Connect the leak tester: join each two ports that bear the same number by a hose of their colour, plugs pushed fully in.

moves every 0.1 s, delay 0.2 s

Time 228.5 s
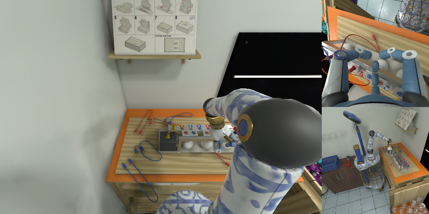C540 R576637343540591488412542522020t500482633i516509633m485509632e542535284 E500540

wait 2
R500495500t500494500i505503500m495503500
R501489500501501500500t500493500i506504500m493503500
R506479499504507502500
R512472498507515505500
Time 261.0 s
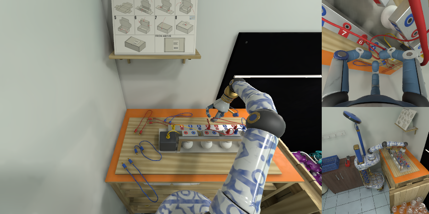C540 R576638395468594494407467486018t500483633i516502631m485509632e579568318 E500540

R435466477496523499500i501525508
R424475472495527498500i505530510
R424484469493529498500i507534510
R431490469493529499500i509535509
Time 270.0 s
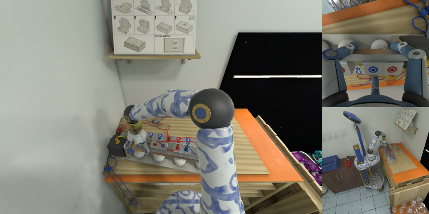C540 R471652349500600500423500564084t500450646i542523646m456525647e529547309 E500540

Rt500532492i456475480m545474481
Rt500544483i447471464m556468465
Ri455481469
Rt500535485i466494480
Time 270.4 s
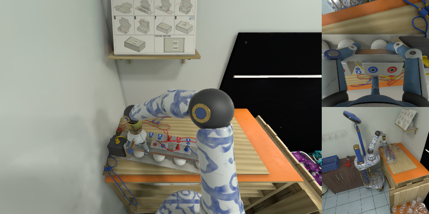C540 R471652349500600500424500565064t500458646i527505642m457525646e529547309 E500540

Rt500531487i472502487
Ri472503488
Rm556465466
Ri471503487m556464466
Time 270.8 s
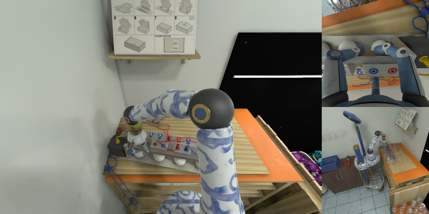C540 R471652349500600501425500566056t500463644i519495637m456527646e529547309 E500540

hold
Ri470504486
hold
Ri470505486m555464466
hold
Ri470506486m555463466
hold
R500497503
R500496502i470508487
R500495502
R500494502
R500493501t500528488i470508486m556462465
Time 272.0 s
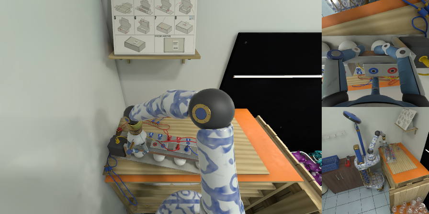C540 R471652348500600500425500566055t500465644i518495638m455527646e529547309 E500540

R500492501
hold
Rt500528488i471498482m559465465
hold
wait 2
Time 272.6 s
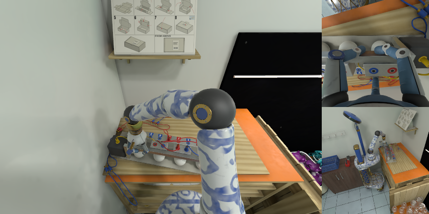C540 R471651348500600500425500566055t500466644i518496638m455528647e529546308 E500540

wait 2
R499491502
R499489502
R499488501
R500487501
hold
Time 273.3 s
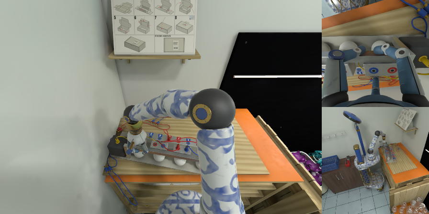C540 R471651348500600499425500566054t500467644i517494638m455528647e529546308 E500540

hold
R499488502
hold
hold
hold
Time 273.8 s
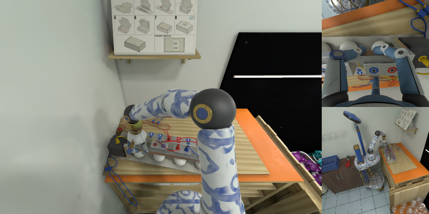C540 R471651347500600499425501566053t500468644i516493637m454528647e529546308 E500540

hold
R502488502
R503488502
R505488502
R506488502
R507489502
R509489503
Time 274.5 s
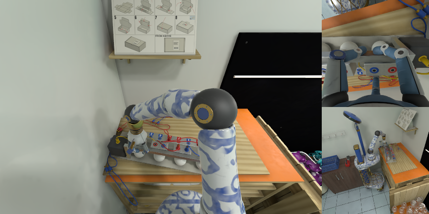C540 R472651347499600499425500566052t500469644i516493637m455530647e531546307 E500540

R510489503i475501485m558461463
R511489503
R513489504
R514489504
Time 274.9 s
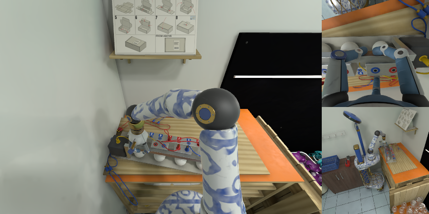C540 R473651347499600499425500567051t500471644i515493636m455532647e532545307 E500540

hold
hold
hold
hold
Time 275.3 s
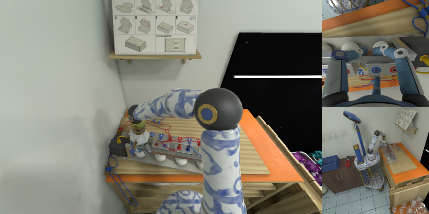C540 R475651347499600499426500567051t500471644i514493636m456533647e532545306 E500540

hold
hold
hold
hold
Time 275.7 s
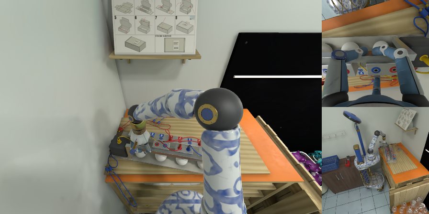C540 R475651347499600499426500567051t500471644i514492636m456533647e532545306 E500540

hold
hold
hold
hold
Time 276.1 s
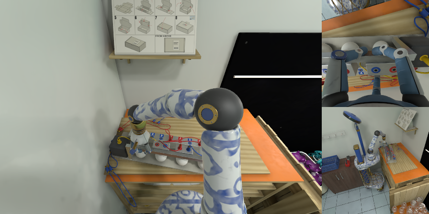C540 R475651347499600499426500567051t500471644i514492636m456533647e532545306 E500540

hold
hold
hold
hold
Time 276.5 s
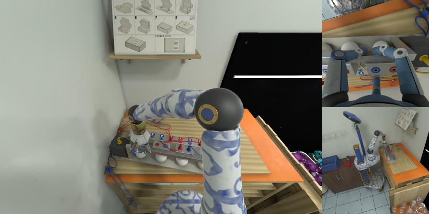C540 R475651347499600499426500567051t500470644i514492636m456532647e532545306 E500540

hold
hold
hold
hold
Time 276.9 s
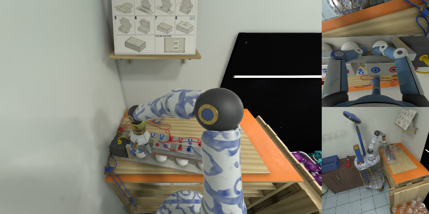C540 R475650347499600499426500567052t500470644i514491636m456532647e532545306 E500540

hold
hold
hold
hold
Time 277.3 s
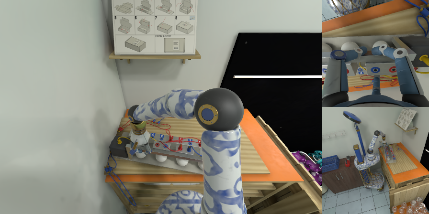C540 R475650347499600499426500567052t500470644i514491636m456532648e532545306 E500540

hold
hold
hold
hold
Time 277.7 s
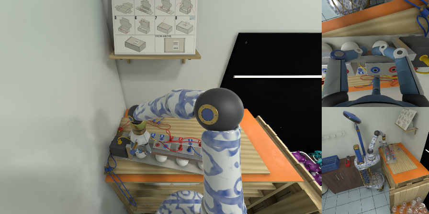C540 R475650347499600499426500567052t500470644i514491636m456531648e532545306 E500540

hold
hold
hold
hold
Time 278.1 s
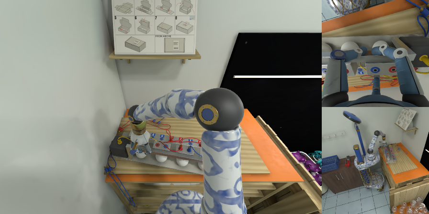C540 R475650347499600499426500567052t500470644i514491636m456531648e532545306 E500540

hold
hold
hold
hold
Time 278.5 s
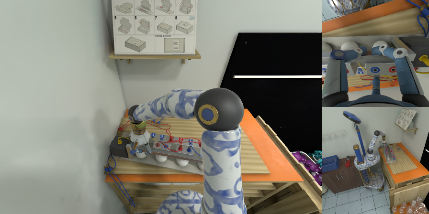C540 R475650347499600499426500567052t500469644i514491636m455531648e532545306 E500540

hold
hold
hold
hold
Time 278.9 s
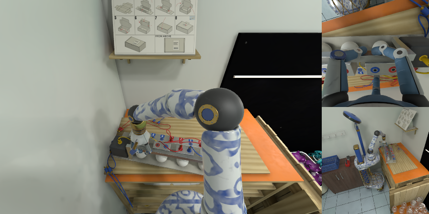C540 R475650347499600499426500567052t500469644i514491636m455531648e532545306 E500540

hold
hold
hold
hold
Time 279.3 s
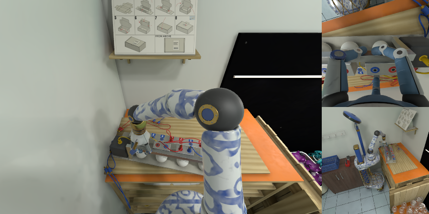C540 R475650347499600499426500567052t500469644i514491636m455531648e532545306 E500540

hold
hold
hold
hold
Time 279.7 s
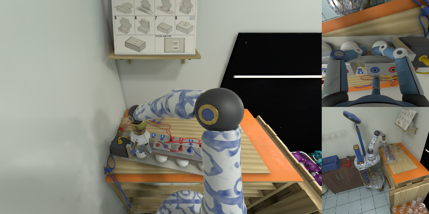C540 R475650347499600499426500567052t500469644i514491636m455531648e532545306 E500540

hold
hold
hold
hold
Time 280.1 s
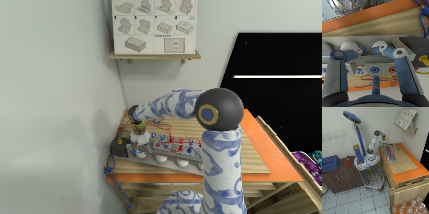C540 R475650347499600499426500567052t500469644i514491636m455530648e532545306 E500540

hold
hold
hold
hold
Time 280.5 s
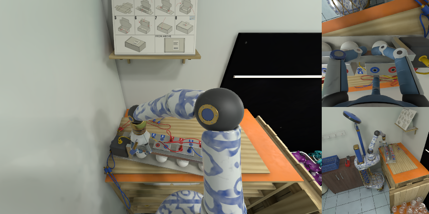C540 R475650347499600499426500567052t500469644i514491636m455530648e532545306 E500540

hold
hold
hold
hold
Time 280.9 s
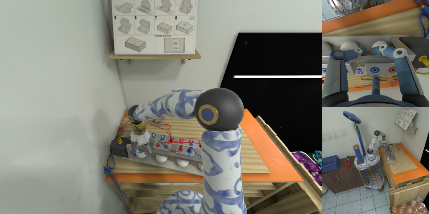C540 R475650347499600499426500567052t500469644i514491636m455530648e532545306 E500540

hold
hold
hold
hold
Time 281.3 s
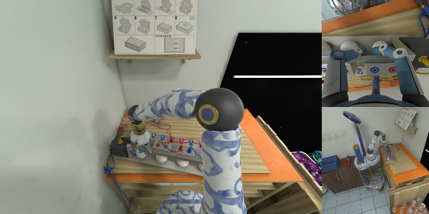C540 R475650347499600499426500567052t500469644i514491636m455530648e532545306 E500540

hold
hold
hold
hold
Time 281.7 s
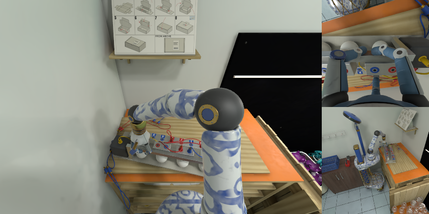C540 R475650347499600499426500567052t500469644i514491636m454530648e532545306 E500540

hold
hold
hold
hold
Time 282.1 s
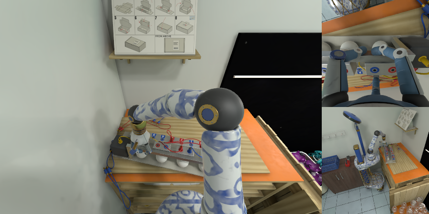C540 R475650347499600499426500567052t500469644i514491636m454530648e532545306 E500540

hold
hold
hold
hold
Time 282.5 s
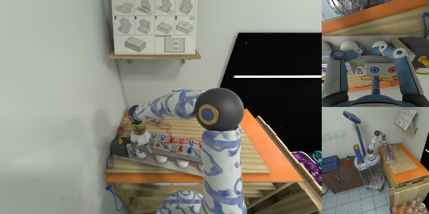C540 R475650347499600499426500567052t500469644i514491636m454530648e532545306 E500540

hold
hold
hold
hold
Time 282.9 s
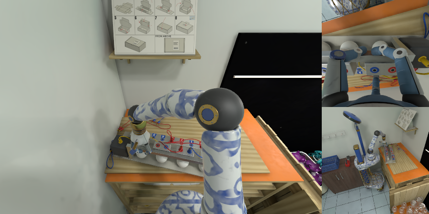C540 R475650347499600499426500567052t500469644i514491636m454530648e532545306 E500540

hold
hold
hold
hold
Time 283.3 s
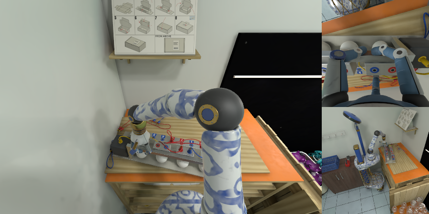C540 R475650347499600499426500567052t500469644i514491636m454529648e532545306 E500540

hold
R502494507501496500500
R500497506501497500500
R498499505501497500500
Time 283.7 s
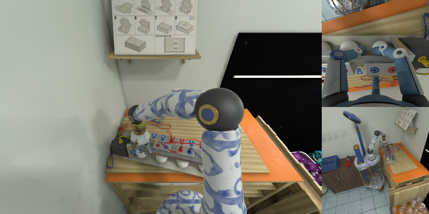C540 R475651347499600499426500568052t500469644i514491636m454529647e532545307 E500540

R497501504500497500500t500519492i482500490m549469478
R497502504t500507498i494501498m519489498
R498501504500497500500t500500501i501501501m500500501
Rt500500502i502502501m499501500
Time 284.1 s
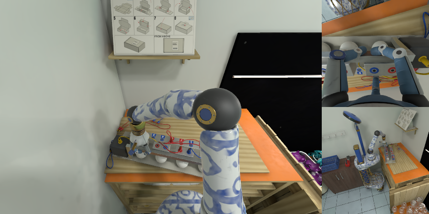C540 R474651347500600499427500568054t500467644i513489635m453529647e530545307 E500540

Rt500500501i502503500m499502500
Rt500500501i502503500
Rt500495501i504507499m496503500
Rt500483501i511514497m489506499
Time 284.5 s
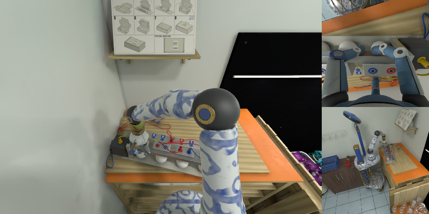C540 R474651347500600499426500567059t500464646i516490635m451530647e530545307 E500540

Rt500472500i518524495m485507499
Rt500471499i528529507m484508499
Rt500482499i534536509m488505499
Rt500494500i522521511
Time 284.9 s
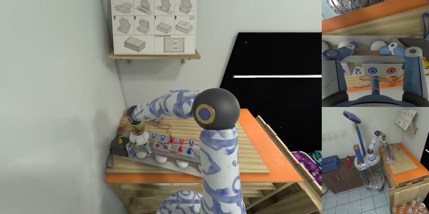C540 R474651347499600499426500567100t500437647i534513635m436538647e530546307 E500540

Rt500502500i511509505m498500500
Rt500504500i501499503m501499500
Rt500504500i499497502m503498500
Rt500503500m504498500
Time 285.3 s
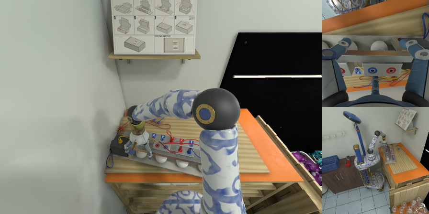C540 R474651347499600499425500567126t500433647i557534645m430540646e530546307 E500540

Ri499499501m503498500
Rm503498500
Rm503498500
Rm504498500
Rm504498500
Rm504498500
Rm503498500
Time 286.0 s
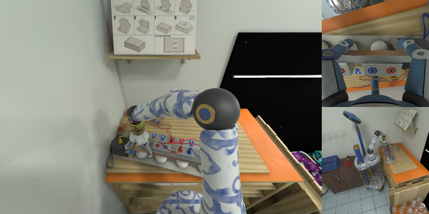C540 R474651347499600499425500567116t500436647i555532647m439535647e530546307 E500540

Rm503498500
Rm504498500
Rm504498500
hold
R501500500
R503501499
R507501499
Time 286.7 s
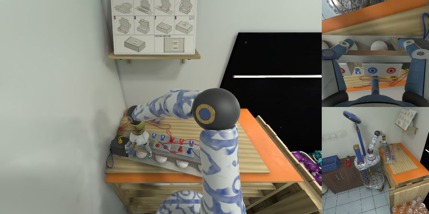C540 R474651347499600499425500567111t500436647i555532647m445532646e530546307 E500540

R510500498501499499500
R513500496
R514500495
R515500495
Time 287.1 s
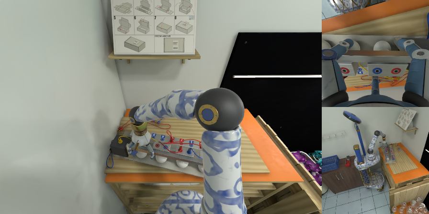C540 R478652346500600500425500566111t500436647i555532647m445532646e532544305 E500540

R513499496
R510499497
R507500498
R504500499
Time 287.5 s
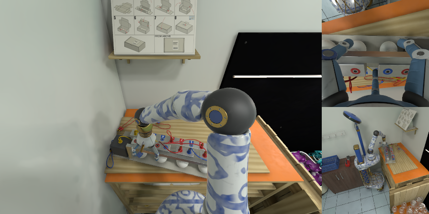C540 R483652345500600500425500566111t500436647i555532647m445532646e534542301 E500540

hold
hold
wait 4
R500505499t500504500i496497500m505497500
R500511498t500510500i491495500m510494500
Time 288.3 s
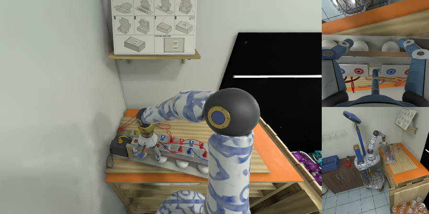C540 R484652344500600500425500566111t500436647i555532647m445532646e535542301 E500540

R500513497t500510500i490494500m511494500
R499512497t500508500i490494500m511494500
R499512498500501501500t500505500i491495500m504497500
R500511498t500504500i496498500m504497500
